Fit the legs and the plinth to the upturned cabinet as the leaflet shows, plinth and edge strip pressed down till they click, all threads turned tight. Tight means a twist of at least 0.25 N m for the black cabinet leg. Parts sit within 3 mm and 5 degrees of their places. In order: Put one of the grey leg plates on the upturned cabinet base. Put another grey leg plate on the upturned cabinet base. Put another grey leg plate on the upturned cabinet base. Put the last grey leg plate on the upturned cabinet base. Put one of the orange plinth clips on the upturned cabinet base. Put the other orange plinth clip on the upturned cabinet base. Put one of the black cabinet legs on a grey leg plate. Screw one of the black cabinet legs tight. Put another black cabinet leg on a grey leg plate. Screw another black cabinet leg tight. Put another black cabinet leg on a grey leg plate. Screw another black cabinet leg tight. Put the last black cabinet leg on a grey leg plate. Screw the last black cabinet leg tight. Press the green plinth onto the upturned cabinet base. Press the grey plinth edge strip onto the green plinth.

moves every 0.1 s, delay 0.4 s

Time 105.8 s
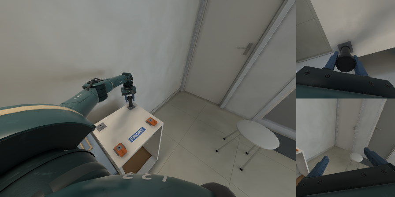C539 R620567217531512594589462475110e544605158 L462634404498600499400498490046e444561335 E533539

L500500501501500499510
L501500501501500499507
hold
L500500500
L499500499500488499500
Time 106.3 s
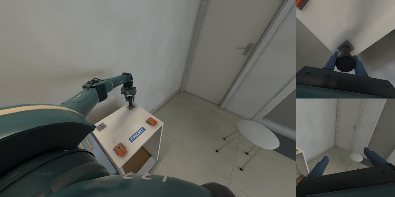C539 R620567217531512594589462475110e544605158 L462635404499600500401499510046e443561334 E533539

L499500499499466499500
L500500500499450500500
L501500500499445500500
L500499500499446500500
L499500500499445500500
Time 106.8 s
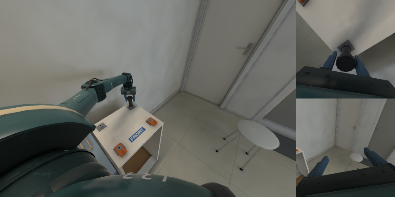C539 R620567217531512594589462475110e544605158 L462634404500600500401500487053e442561334 E533539

L500500500499445500500
L500500500499445500500
L500499500499445500500
L500500500499445500500
L500500500499445501500
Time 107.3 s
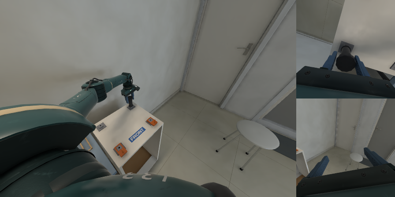C539 R620567217531512594589462475110e544605158 L462634404500600500460500408053e443561334 E533539

L500500500499445501500
L501499500499445500500
L500500500499445500500
L500500500499445500500
L500500500499445501500
